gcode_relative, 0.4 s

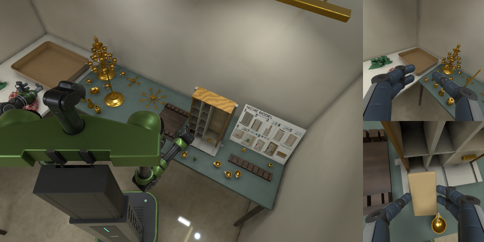R 405 -443 896, 31 -35 -88, -57 -81 13, 47, tips 0 -32 145, 12 32 147, -12 32 147. L 501 436 1297, 91 25 -35, 26 -97 0, 34, tips 0 26 145, 12 -25 147, -12 -25 146. Base. Camera -377 -296 2276, 56 -7 -83, -3 -100 6

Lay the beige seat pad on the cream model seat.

T1 G91 G1 X-24.7 Y-36.8 Z1.7 A8.8 B-1.1 C-23.8 S32.4
T2 G91 G1 X0.0 Y0.0 Z0.0 A0.0 B0.0 C0.0 S33.6
